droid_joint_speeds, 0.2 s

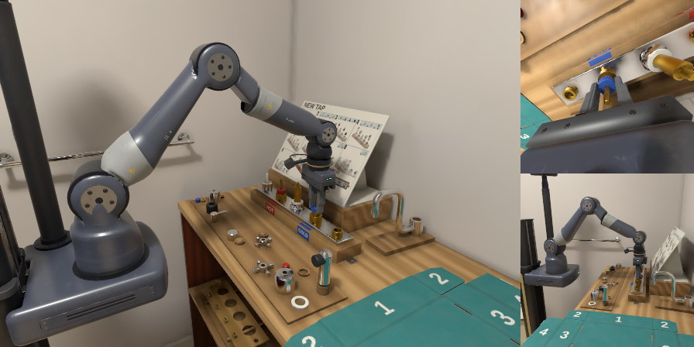R joints 5 52 64 0 64 2, 615 -53 97, 0 0 -100, 13 99 0, 30. Torso joints 550. Base. Camera 51 -730 510, 46 82 -34, 87 -49 -1

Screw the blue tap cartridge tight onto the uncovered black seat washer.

[-0.01, 0.03, 0.01, 0.00, -0.04, 0.01, 0.99, 0.000, 0.000, 0.000, 0.00]
